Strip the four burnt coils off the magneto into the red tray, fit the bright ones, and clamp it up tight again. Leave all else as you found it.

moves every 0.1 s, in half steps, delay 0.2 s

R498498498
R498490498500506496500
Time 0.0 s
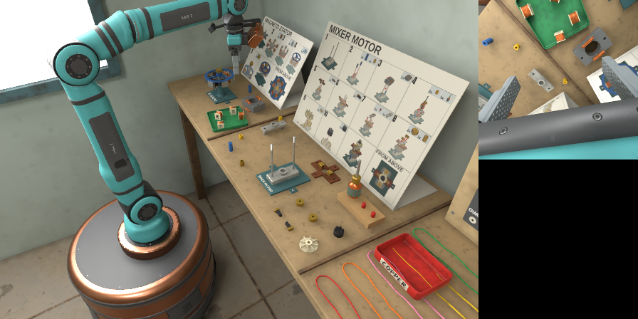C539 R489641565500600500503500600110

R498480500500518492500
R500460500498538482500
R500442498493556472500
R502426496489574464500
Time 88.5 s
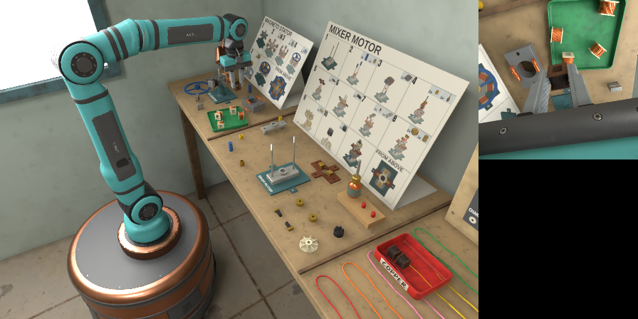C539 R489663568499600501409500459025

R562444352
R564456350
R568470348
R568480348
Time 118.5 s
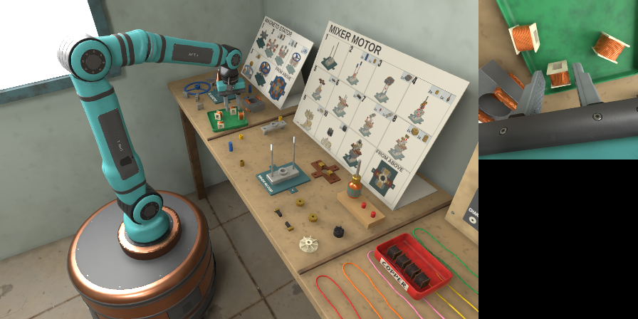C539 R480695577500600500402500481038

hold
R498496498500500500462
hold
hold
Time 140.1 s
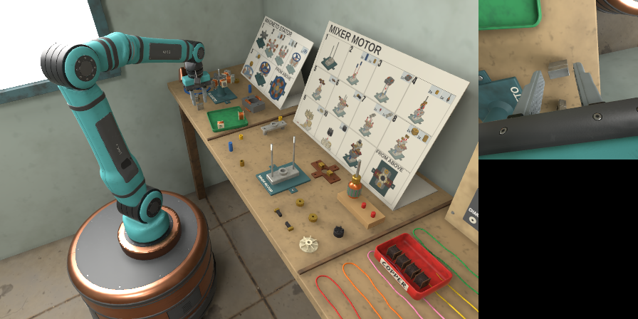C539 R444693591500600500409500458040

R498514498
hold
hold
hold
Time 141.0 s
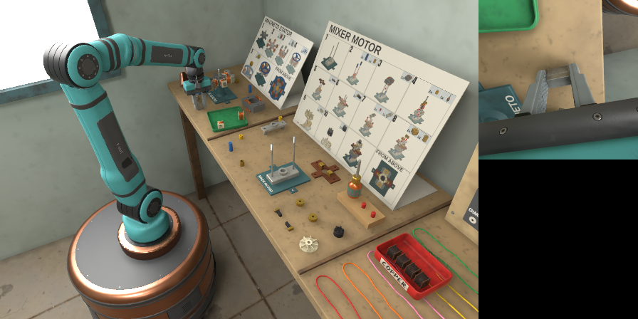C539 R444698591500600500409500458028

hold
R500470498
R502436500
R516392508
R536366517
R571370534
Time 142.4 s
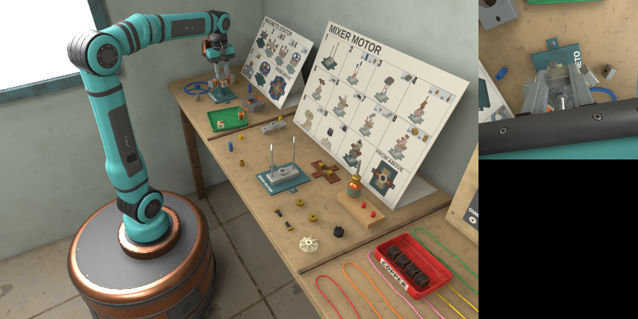C539 R472670605499600500409499459028

hold
R498500500
R498504500
R498508500
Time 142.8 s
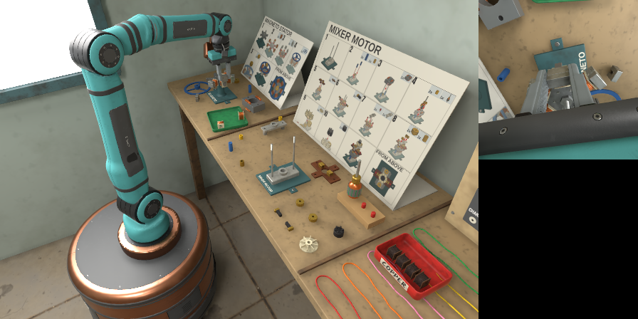C539 R473672605500600500409500458028

R498510498
R498510498
R498510498
R498512498
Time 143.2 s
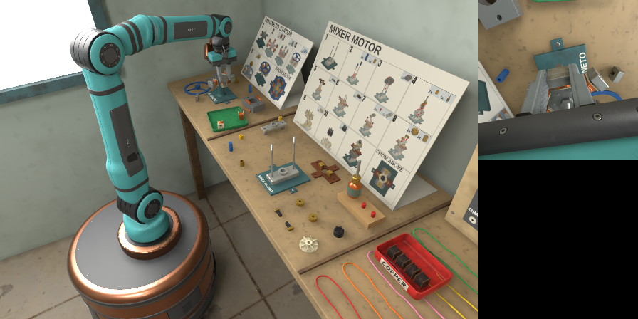C539 R473674605500600500409500458028

R498514498
R498514498
R498512498
R500510498
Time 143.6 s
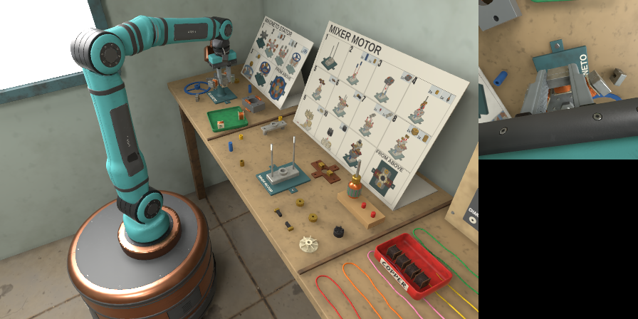C539 R473676605500600500409500458028

R498508498
hold
R498500498
hold
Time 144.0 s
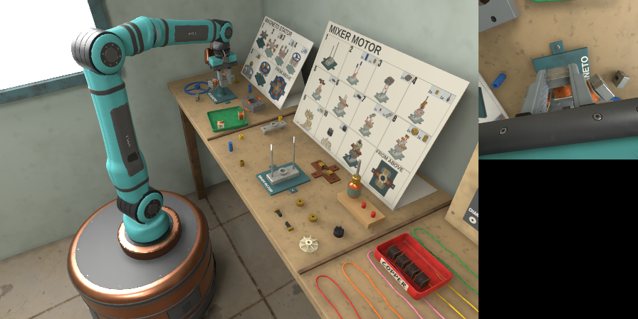C539 R473679605500600500409500458028

hold
R498498498500500500510
hold
hold
R498498498
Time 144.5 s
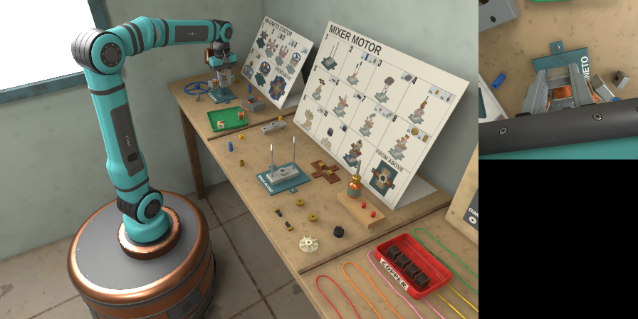C539 R473679605500600500409500458037

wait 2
R498476498
R498456496
R498444482500502498500
R495452462500506498500
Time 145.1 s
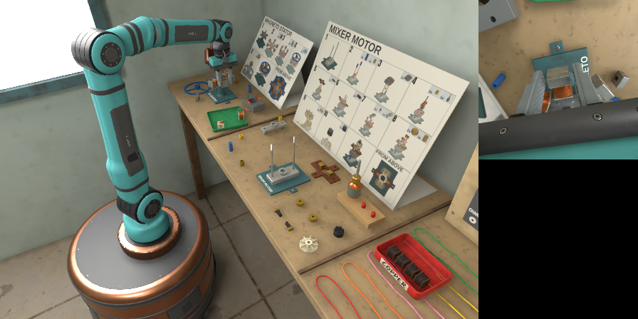C539 R473677605500600500409500458038

R492480424500514500500
R489508390500520500500
R489532364500524500500
R486546356500524500500
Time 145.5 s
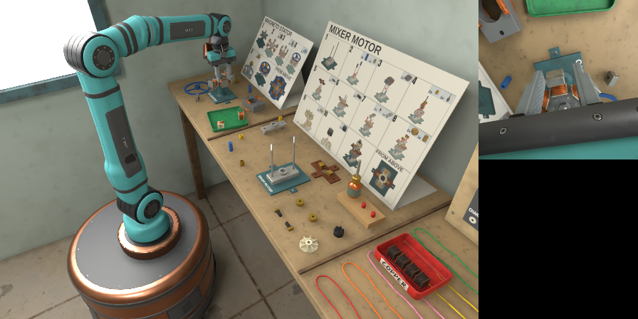C539 R472671598500600500407500463038

R486552356500524500500
R486554358500524500500
R487550364498524500500
R487546374498522500500
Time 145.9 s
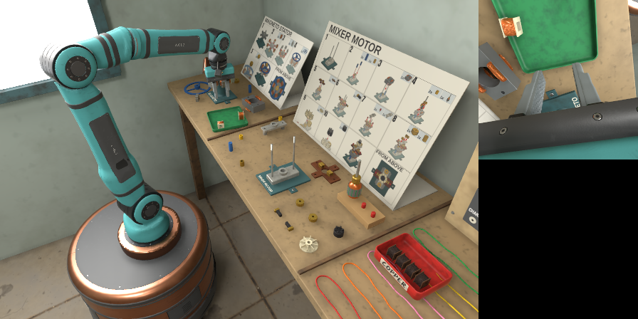C539 R470679574500600501403500476038

R489536400498518498500
R492526428500512498500
R497514460
hold
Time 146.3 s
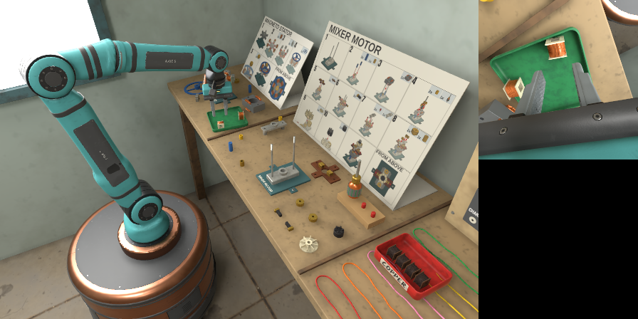C539 R468687553500600500401500489038

R500500496498500500500
R498498500
hold
hold
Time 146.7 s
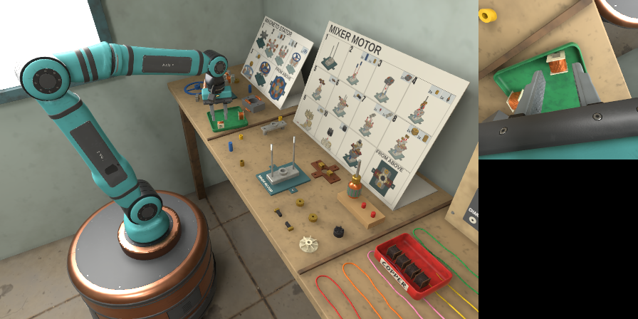C539 R468688550500600500400500490038

hold
R500512500
R500528500500502500500
R500538500
R498536500
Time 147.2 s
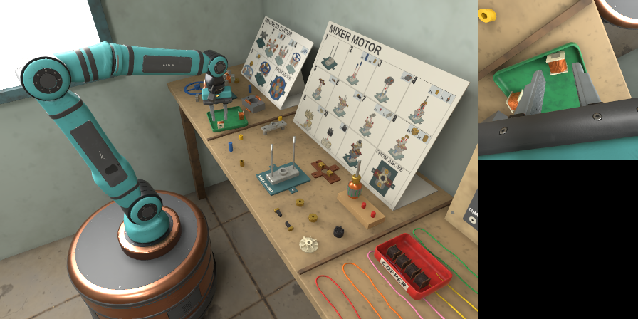C539 R468689550500600500400500490038

R498524500
R498514498
hold
hold
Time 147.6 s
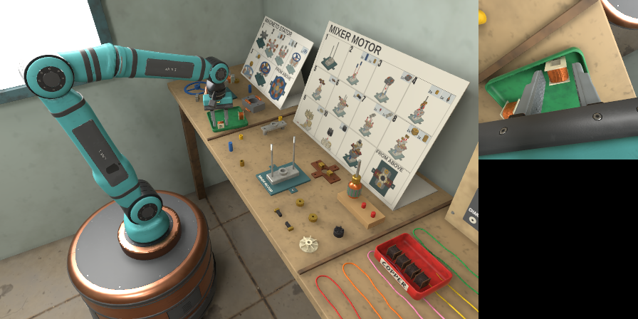C539 R468695550500600500400500491038

R498498500
R498498500500500500462
hold
hold
hold
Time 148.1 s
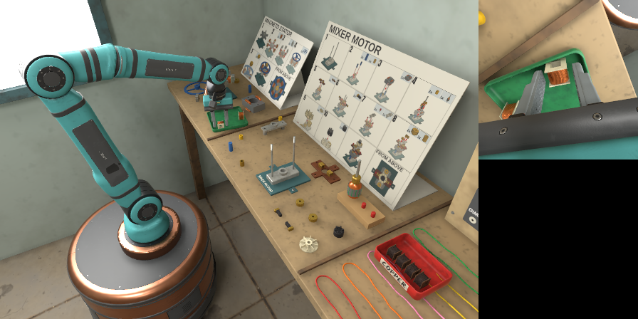C539 R468696550500600500400500491030

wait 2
R498468500
R498438502
R496402512
R495388528500496500500
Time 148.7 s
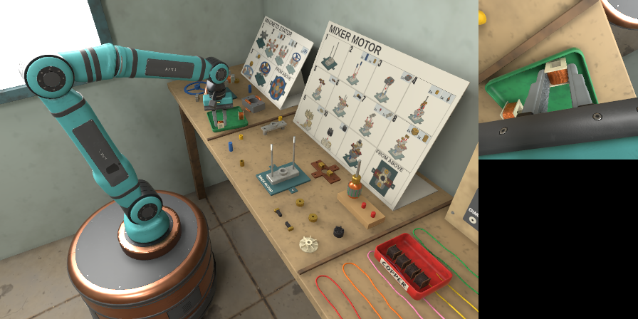C539 R468694550500600500400500491025

R490392570500492500500
R485410612500486500500
R480434647500484500500
R478452663500482500500
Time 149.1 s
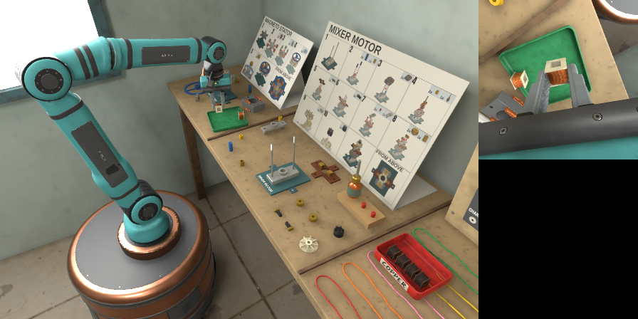C539 R467676557500600500401500489025

R476460667502482500500
R476464669502482500500
R476464669502482502500
R476464669502482502500
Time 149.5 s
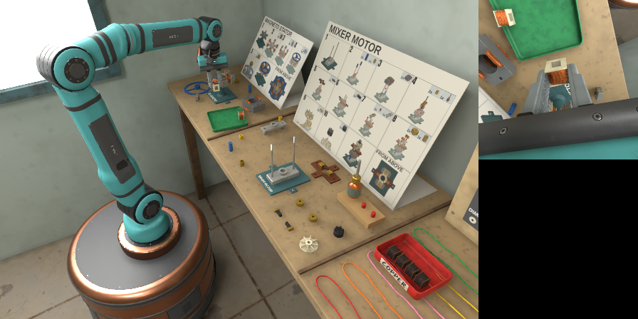C539 R464667584501600499402501478025

R476464669502482502500
R476468667502482500500
R476488661500482500500
R478516649500484500500
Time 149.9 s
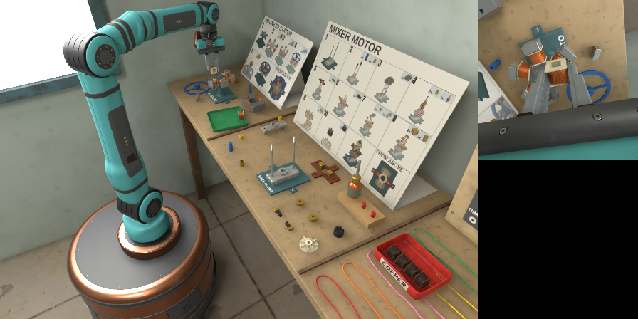C539 R461661613500600500405500468025

R483562614502488500500
R490598574502492500500
R495604534
R496584512
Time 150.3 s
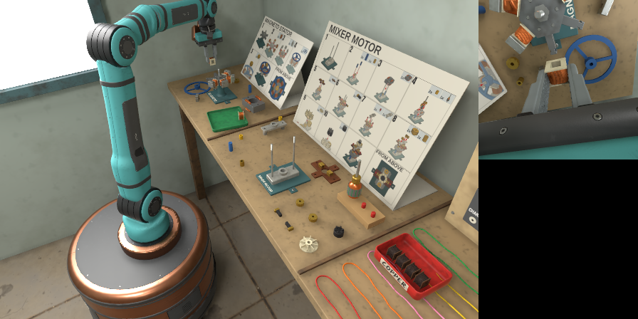C539 R457665636500600499408500460025

R498548500
hold
hold
hold
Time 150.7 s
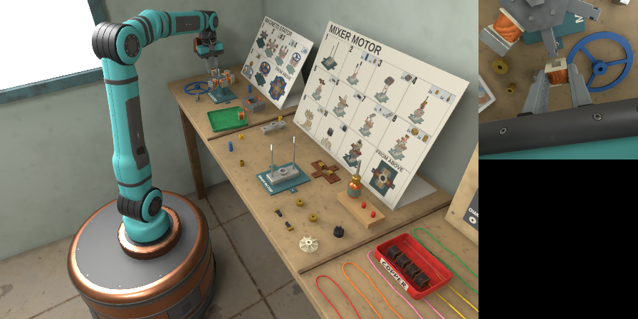C539 R457679639500600500409500459025

hold
R500498496
R502498492
R504498486
R504498484
R504496484
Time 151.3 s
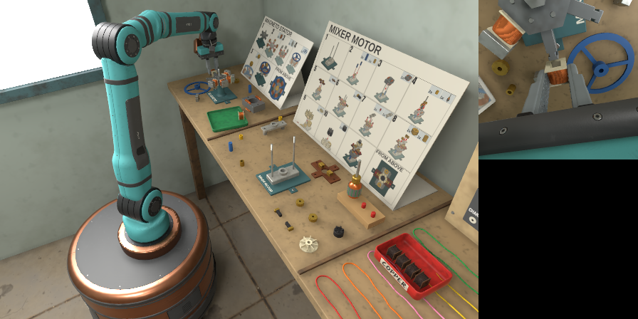C539 R457679639500600500409500459025

R504496484
R506496482
R507496478
R509496476
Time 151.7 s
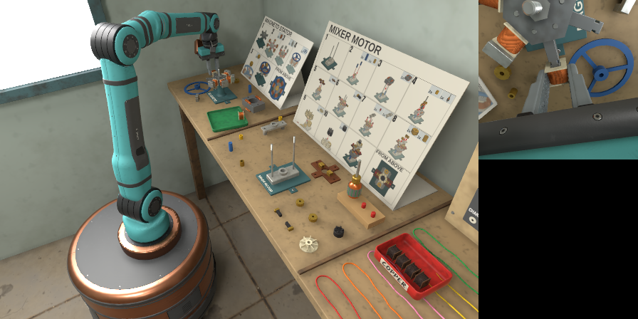C539 R458679636500600500409500459025

R509496476
R507498478
R505498480
R504498484
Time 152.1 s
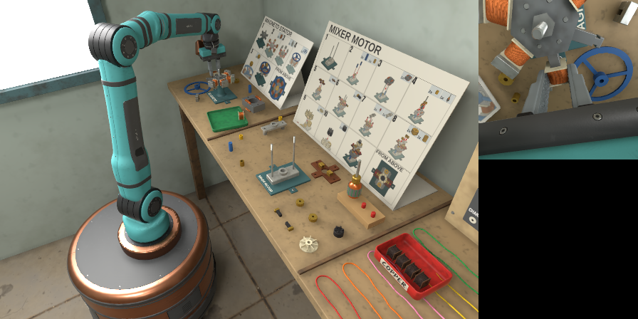C539 R460679633500600500409500459025

R504496486
hold
hold
hold
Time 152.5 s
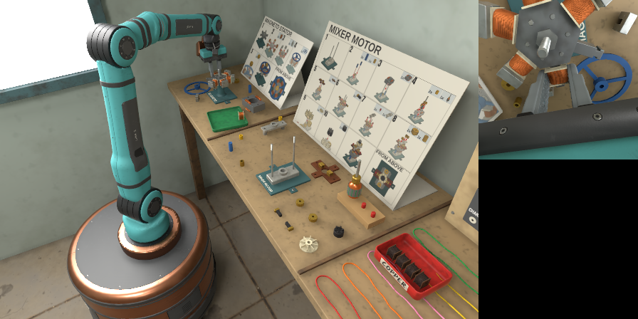C539 R461679630500600500409500459025

hold
R498498498500500500510
R498498498500500500508
hold
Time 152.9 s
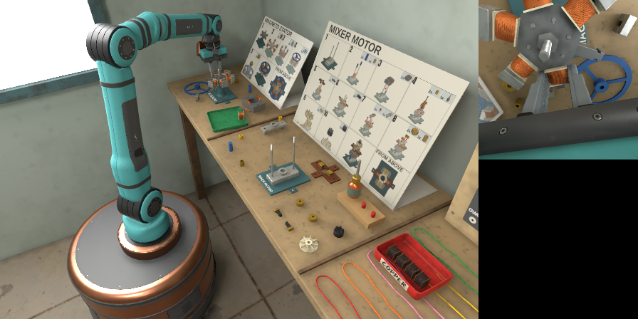C539 R461679630500600500409500459027

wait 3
R498472498
R498450500
R500440512
R501454530500498500507
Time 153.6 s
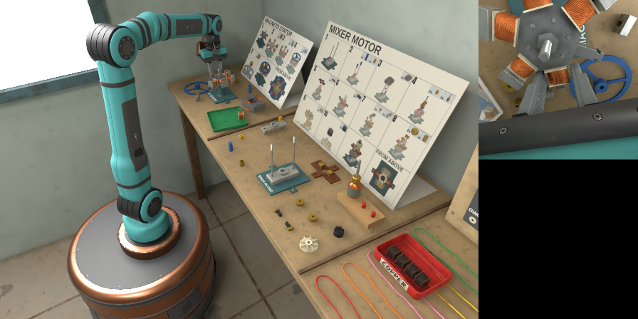C539 R461679630500600500409500459033

R504494566
R504534596
R505574606
R502592594
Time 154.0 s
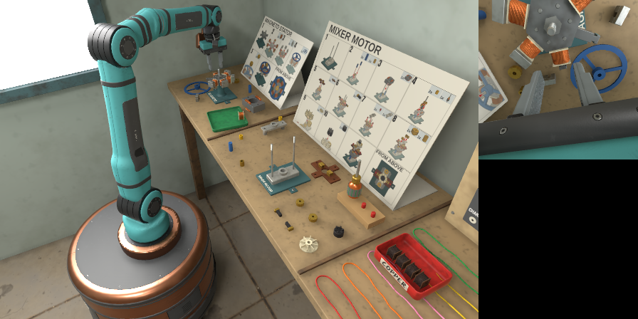C539 R462671634500600500409500458040

R502586562
R499566532
R498536510
hold
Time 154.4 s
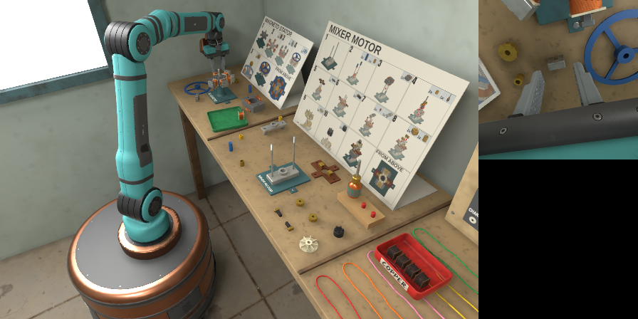C539 R463685651500600499409499458040

R498502498
hold
hold
R498512498
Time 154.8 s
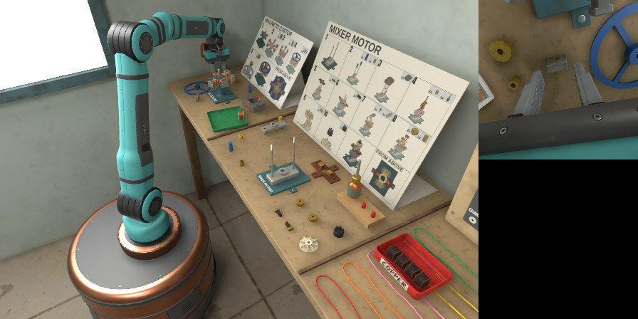C539 R463690652500600500409500458040

R498526498
R498538500
R500536500
R498526498
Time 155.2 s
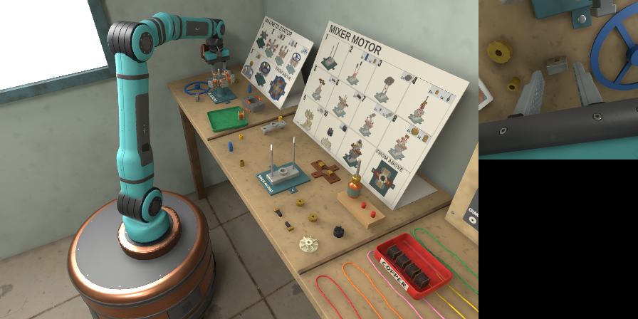C539 R463692652500600500409500458040

R498514498
hold
hold
R498496498500500500460
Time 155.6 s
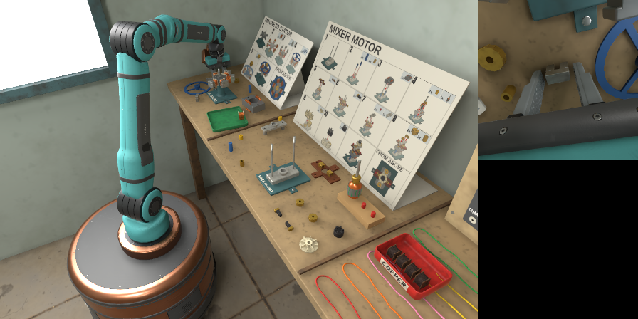C539 R463698652500600500409500458040

hold
hold
hold
hold
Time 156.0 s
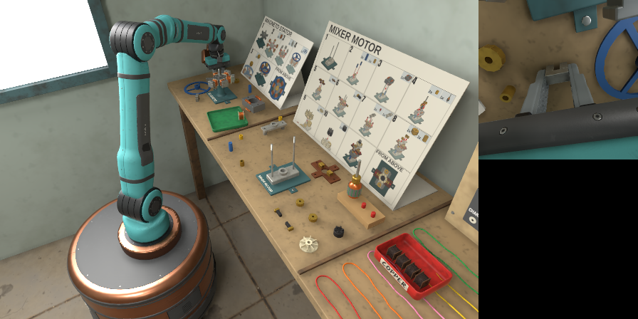C539 R463698652500600500409500458028

hold
R500476498
R498452494
R495414478
R491392460
R486380438
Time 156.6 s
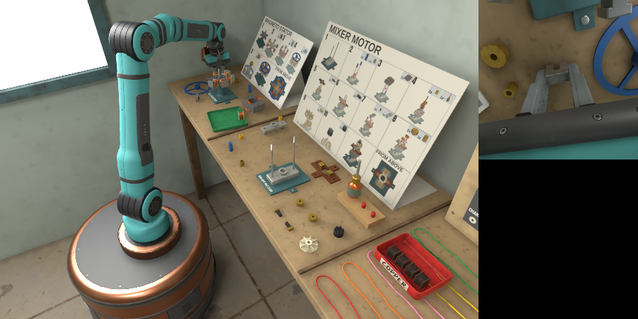C539 R463694652500600500409500458028

R484386424
R484412422
R486442432
R491480452
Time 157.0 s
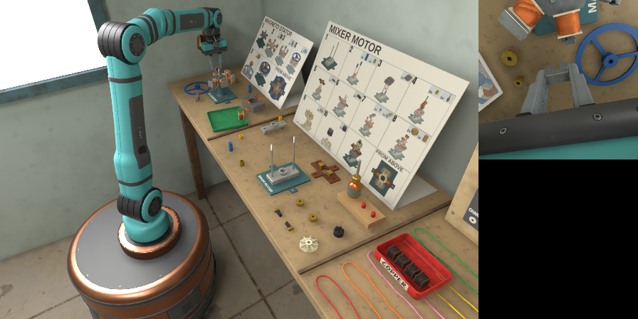C539 R461675642500600500409500458028

R493506472
R496514488
hold
hold
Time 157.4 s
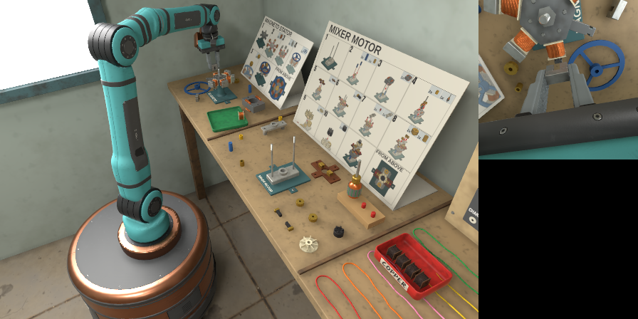C539 R459671634500600500409500458028

hold
R498500498
R498502498
R498506498
R498508498
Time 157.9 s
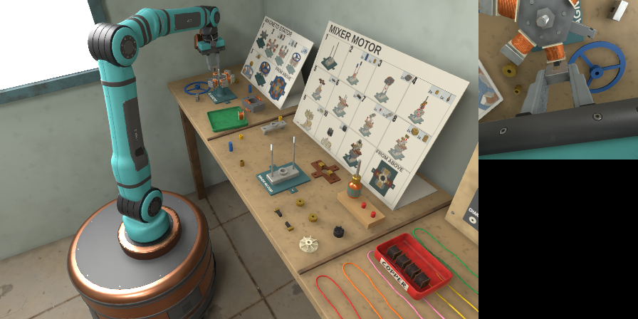C539 R459672634500600500409500458028

R498510498
R500510498
R500512498
R498514498
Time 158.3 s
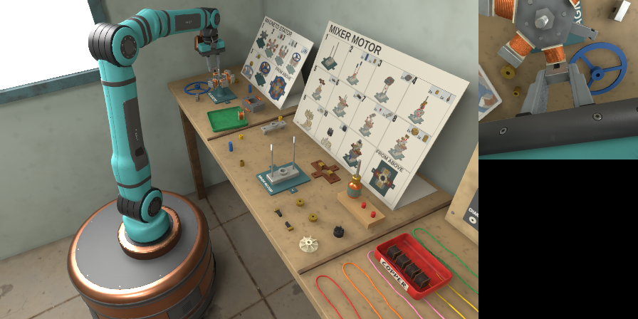C539 R459674634500600500409500458028

R498514498
R498512498
R498510498
R498508498
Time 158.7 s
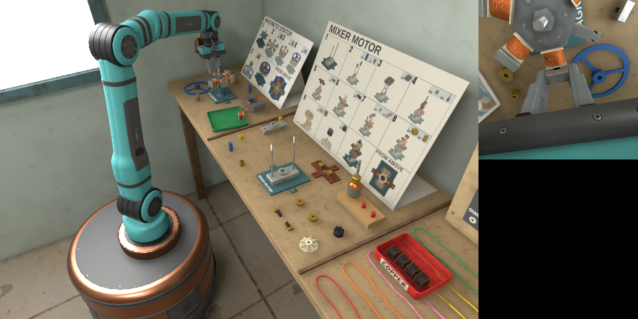C539 R459677634500600500409500458028

hold
hold
hold
R498498500502500500510
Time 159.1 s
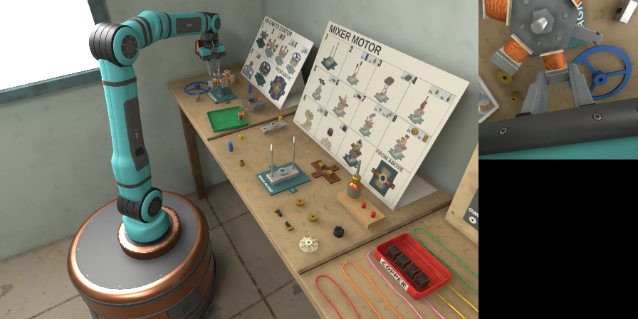C539 R459679634500600500409500458028

hold
hold
hold
hold
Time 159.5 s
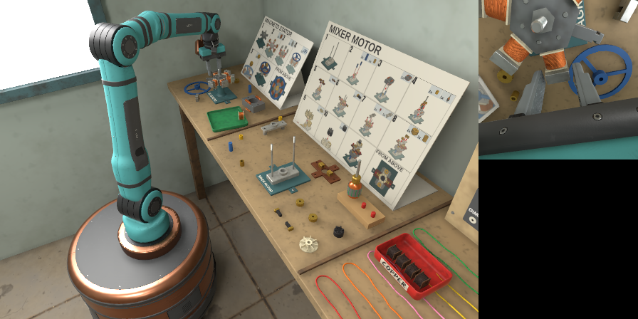C539 R459679634500600500409500458038

hold
R498474498
R500448496
R504412486500494500500
R509398470500486500500
R522416439500470500500
R534450411500456500500
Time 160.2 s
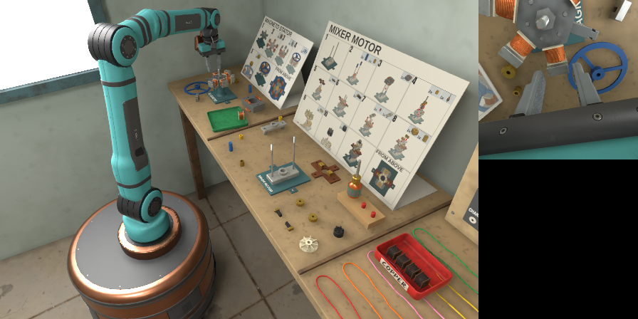C539 R460672634500600500409500458038

R545494385500444498500
R551524373498436498500
R553542365498432498500
R555548365498430500500
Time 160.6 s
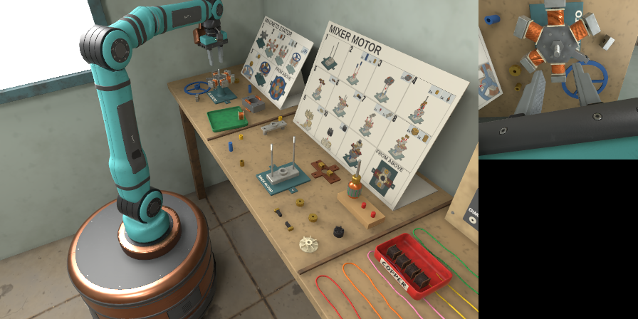C539 R465662621500600501421500438038

R555550363500432500500
R555550363500432500500
R555550363500432498500
R555552367498432498500
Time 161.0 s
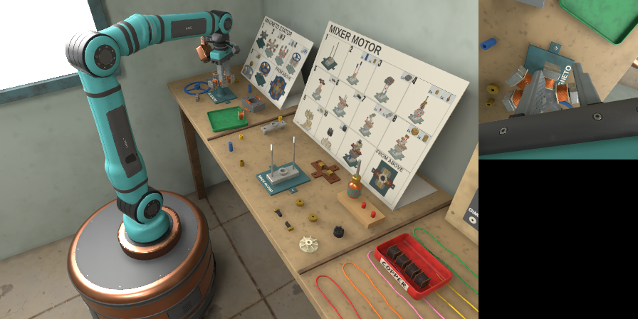C539 R474670598500600500452500412038

R549556377498438498500
R543560393498446498500
R528556423498462498500
R517546454498478498500
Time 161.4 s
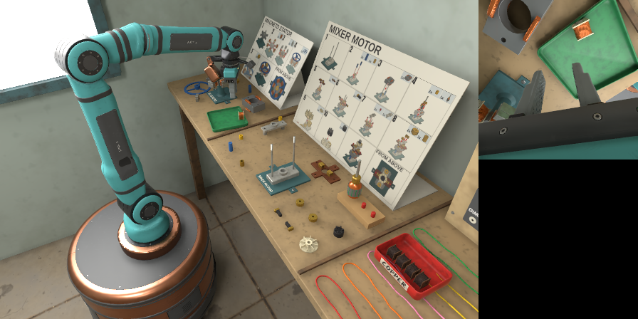C539 R484679576500600501490501400038

R507530480498490500500
hold
R500502498500500500500
R498498498
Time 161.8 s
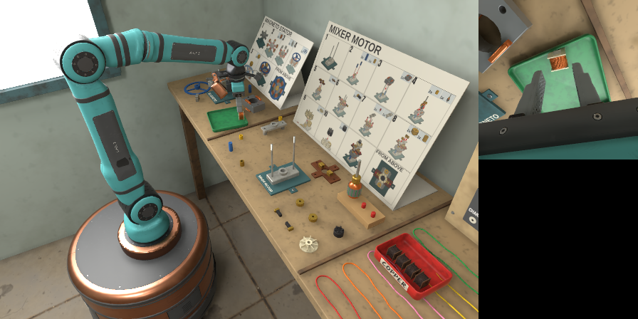C539 R488687566500600500508500400038

hold
R498500498
R498512500
R498526500500502500500
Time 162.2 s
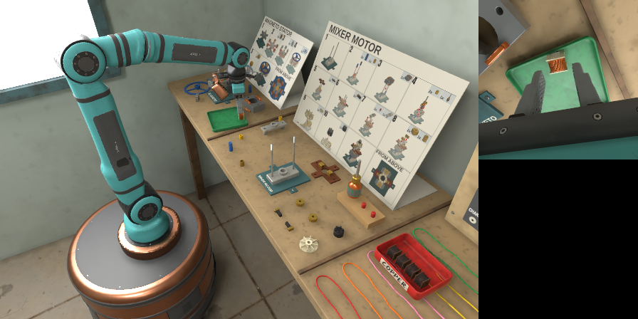C539 R488688565500600500508500400038

R500536500
R500536500
R498526498
R498514498
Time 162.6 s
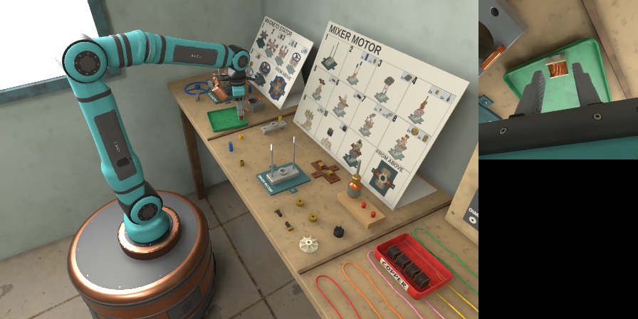C539 R488692566500600500507500400038

R498504498
hold
R498498500500500500462
hold
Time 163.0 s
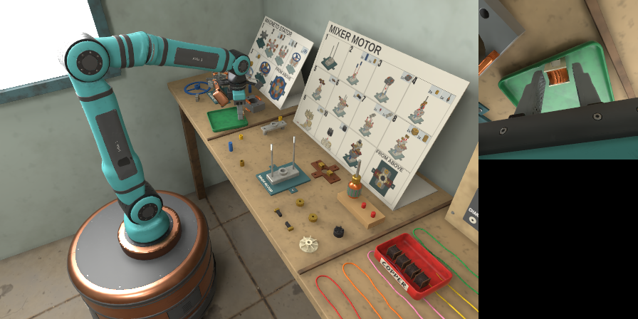C539 R488696566500600500507500400038

hold
hold
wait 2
R498470498
R498440498
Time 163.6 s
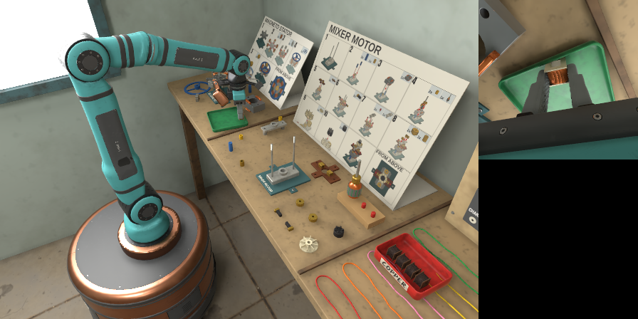C539 R488696566500600500507500400025

R494412504
R484406514500502500500
R459412549500504500500
R432424584500508500500
